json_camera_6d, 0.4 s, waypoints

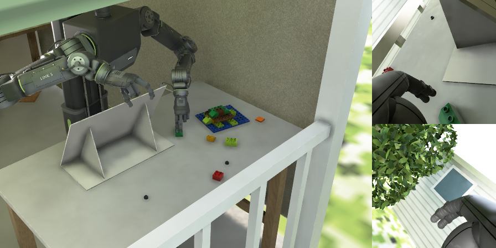R -137 -74 1328, 48 80 36, 83 -29 -47, 69, tips 13 -1 104, 20 80 105, 5 80 105, -8 34 55, -18 33 50. L -32 -1 1889, 1 84 55, -5 -55 83, 78, tips 12 6 104, 19 -85 106, 5 -84 105, -8 -34 55, -18 -32 50. Base. Camera 1077, 0 -84 -55
{"right": {"position": [-0.137, -0.074, 1.328], "rotation": [0.276, -0.523, 0.806, 0.832, -0.289, -0.473], "gripper": 0.069, "thumb": [0.013, -0.001, 0.104], "index": [0.020, 0.080, 0.105], "middle": [0.005, 0.080, 0.105], "ring": [-0.008, 0.034, 0.055], "little": [-0.018, 0.033, 0.050]}, "left": {"position": [-0.032, -0.001, 1.889], "rotation": [-0.999, 0.032, -0.039, -0.050, -0.548, 0.835], "gripper": 0.078, "thumb": [0.012, 0.006, 0.104], "index": [0.019, -0.085, 0.106], "middle": [0.005, -0.084, 0.105], "ring": [-0.008, -0.034, 0.055], "little": [-0.018, -0.032, 0.050]}, "base": [0.000, 0.000, 0.000]}

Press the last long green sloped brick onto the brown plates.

{"right": {"position": [-0.137, -0.073, 1.328], "rotation": [0.276, -0.523, 0.806, 0.832, -0.290, -0.473], "gripper": 0.069, "thumb": [0.013, -0.001, 0.104], "index": [0.020, 0.080, 0.105], "middle": [0.005, 0.081, 0.106], "ring": [-0.008, 0.034, 0.055], "little": [-0.018, 0.033, 0.050]}, "left": {"position": [-0.031, 0.023, 1.908], "rotation": [-0.999, 0.031, -0.039, -0.050, -0.542, 0.839], "gripper": 0.077, "thumb": [0.012, 0.005, 0.104], "index": [0.019, -0.085, 0.106], "middle": [0.005, -0.084, 0.105], "ring": [-0.008, -0.034, 0.055], "little": [-0.018, -0.032, 0.050]}, "base": [0.000, 0.000, 0.000]}
